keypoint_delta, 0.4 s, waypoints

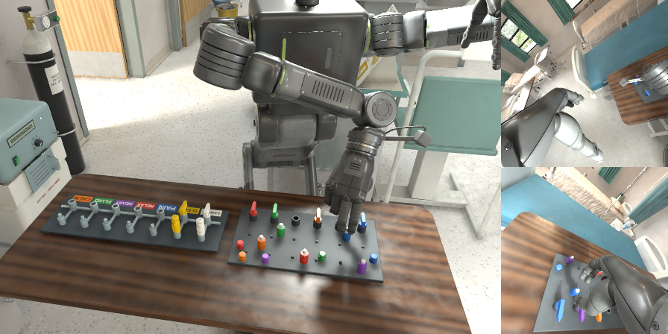R 203 543 590, 0 100 0, -46 0 -89, 32, tips 15 23 124, 23 70 125, 6 70 125, -10 40 66, -21 39 60. L 443 251 742, 0 100 0, -9 0 100, 96, tips 15 12 123, 21 -106 124, 4 -106 125, -13 -107 122, -28 -104 102. Base. Camera 1476, 0 57 82, 100 0 0

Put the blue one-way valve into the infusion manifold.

R498500500498500496502500504t500500500i500500500m500500500r500500500l499500499 L499500500501500500501500500 B500500500
